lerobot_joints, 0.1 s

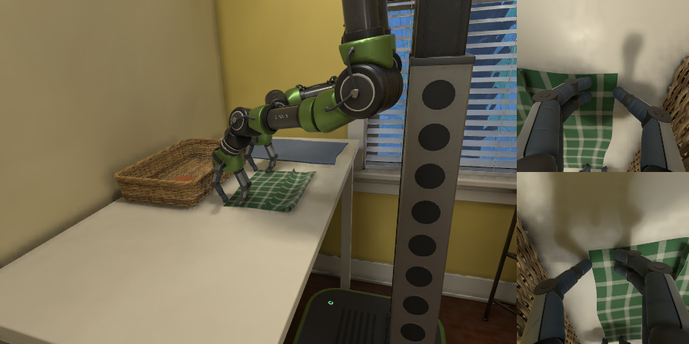R joints -20 -16 96 -18 -45 -151, 395 -129 797, -2 0 -100, -100 0 2, 30, tips 0 -24 146, 12 23 147, -12 23 147. L joints -21 -17 97 -18 -44 -150, 389 130 797, -2 0 -100, 100 0 -2, 29, tips 0 23 145, 12 -23 146, -12 -23 146. Torso joints 746. Base. Camera -44 963 1220, 36 -87 -35, -93 -36 -7
{"right_j1.pos": -20.4, "right_j2.pos": -16.0, "right_j3.pos": 96.2, "right_j4.pos": -18.2, "right_j5.pos": -44.5, "right_j6.pos": -150.7, "right_grip.pos": 24, "right_thumb_x.pos": 0.0, "right_thumb_y.pos": -24.5, "right_thumb_z.pos": 145.5, "right_index_x.pos": 11.5, "right_index_y.pos": 23.0, "right_index_z.pos": 146.8, "right_middle_x.pos": -11.5, "right_middle_y.pos": 23.1, "right_middle_z.pos": 146.8, "left_j1.pos": -20.5, "left_j2.pos": -16.8, "left_j3.pos": 96.9, "left_j4.pos": -18.4, "left_j5.pos": -44.3, "left_j6.pos": -150.1, "left_grip.pos": 23, "left_thumb_x.pos": 0.0, "left_thumb_y.pos": 23.2, "left_thumb_z.pos": 145.3, "left_index_x.pos": 11.5, "left_index_y.pos": -23.3, "left_index_z.pos": 146.4, "left_middle_x.pos": -11.5, "left_middle_y.pos": -23.1, "left_middle_z.pos": 146.4, "t1.pos": 745.8, "forward.pos": 0.0, "left.pos": 0.0, "turn_left.pos": 0.0}

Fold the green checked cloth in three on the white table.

{"right_j1.pos": -20.4, "right_j2.pos": -16.0, "right_j3.pos": 96.1, "right_j4.pos": -18.2, "right_j5.pos": -44.4, "right_j6.pos": -150.7, "right_grip.pos": 16, "right_thumb_x.pos": 0.0, "right_thumb_y.pos": -19.6, "right_thumb_z.pos": 145.5, "right_index_x.pos": 11.5, "right_index_y.pos": 17.0, "right_index_z.pos": 146.8, "right_middle_x.pos": -11.5, "right_middle_y.pos": 18.1, "right_middle_z.pos": 146.8, "left_j1.pos": -20.5, "left_j2.pos": -16.8, "left_j3.pos": 96.6, "left_j4.pos": -18.3, "left_j5.pos": -44.3, "left_j6.pos": -150.1, "left_grip.pos": 16, "left_thumb_x.pos": 0.0, "left_thumb_y.pos": 19.3, "left_thumb_z.pos": 145.3, "left_index_x.pos": 11.5, "left_index_y.pos": -18.4, "left_index_z.pos": 146.4, "left_middle_x.pos": -11.5, "left_middle_y.pos": -18.1, "left_middle_z.pos": 146.4, "t1.pos": 745.6, "forward.pos": 0.0, "left.pos": -0.1, "turn_left.pos": 0.0}
